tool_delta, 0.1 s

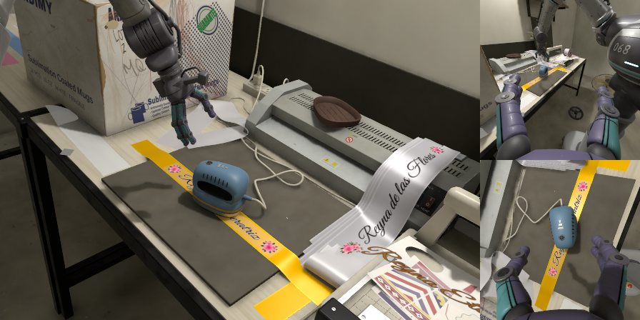R -32 362 645, 51 86 -6, -40 17 -90, 71, tips 0 -42 96, 8 41 97, -8 42 97. L -527 239 676, 95 7 -30, -30 2 -95, 83, tips 0 50 96, 8 -49 97, -8 -49 97. Camera 534, 6 55 83, 99 -10 0

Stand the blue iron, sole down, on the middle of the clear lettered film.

R498501485500500500501t500499500i500500501m500500500 L500500500
